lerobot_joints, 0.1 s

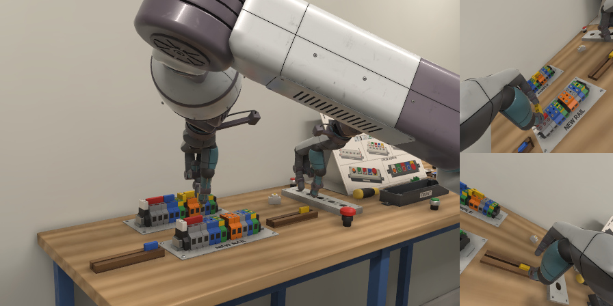R joints 128 27 -93 104 51 -80 82, 808 48 87, 7 0 -100, 100 -1 7, 19, tips 21 30 153, 22 85 155, 9 54 93. L joints 1 121 25 110 85 -36 40, 760 384 125, 2 0 -100, -99 14 -2, 11, tips 22 -34 153, 24 -77 155, 9 -55 79. Torso joints 291. Camera -262 860 451, 86 -46 -20, -47 -88 2
{"right_j1.pos": 128.2, "right_j2.pos": 26.7, "right_j3.pos": -93.0, "right_j4.pos": 103.5, "right_j5.pos": 51.1, "right_j6.pos": -79.7, "right_j7.pos": 82.0, "right_grip.pos": 16, "right_thumb_x.pos": 21.4, "right_thumb_y.pos": 30.4, "right_thumb_z.pos": 153.0, "right_index_x.pos": 22.4, "right_index_y.pos": 85.3, "right_index_z.pos": 155.1, "right_middle_x.pos": 9.0, "right_middle_y.pos": 54.3, "right_middle_z.pos": 92.6, "left_j1.pos": 0.5, "left_j2.pos": 121.2, "left_j3.pos": 24.7, "left_j4.pos": 109.7, "left_j5.pos": 85.3, "left_j6.pos": -35.9, "left_j7.pos": 39.7, "left_grip.pos": 9, "left_thumb_x.pos": 21.5, "left_thumb_y.pos": -34.2, "left_thumb_z.pos": 153.2, "left_index_x.pos": 23.7, "left_index_y.pos": -76.7, "left_index_z.pos": 155.1, "left_middle_x.pos": 8.6, "left_middle_y.pos": -54.9, "left_middle_z.pos": 79.3, "t1.pos": 291.0}

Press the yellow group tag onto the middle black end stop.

{"right_j1.pos": 128.4, "right_j2.pos": 26.7, "right_j3.pos": -92.9, "right_j4.pos": 103.5, "right_j5.pos": 51.2, "right_j6.pos": -79.8, "right_j7.pos": 81.9, "right_grip.pos": 16, "right_thumb_x.pos": 21.3, "right_thumb_y.pos": 30.8, "right_thumb_z.pos": 153.0, "right_index_x.pos": 22.4, "right_index_y.pos": 85.2, "right_index_z.pos": 155.1, "right_middle_x.pos": 9.0, "right_middle_y.pos": 54.3, "right_middle_z.pos": 92.7, "left_j1.pos": -3.4, "left_j2.pos": 124.6, "left_j3.pos": 29.6, "left_j4.pos": 112.8, "left_j5.pos": 72.6, "left_j6.pos": -43.1, "left_j7.pos": 64.0, "left_grip.pos": 0, "left_thumb_x.pos": 23.5, "left_thumb_y.pos": -52.2, "left_thumb_z.pos": 148.2, "left_index_x.pos": 26.8, "left_index_y.pos": -59.3, "left_index_z.pos": 148.8, "left_middle_x.pos": 8.6, "left_middle_y.pos": -54.9, "left_middle_z.pos": 79.3, "t1.pos": 290.0}
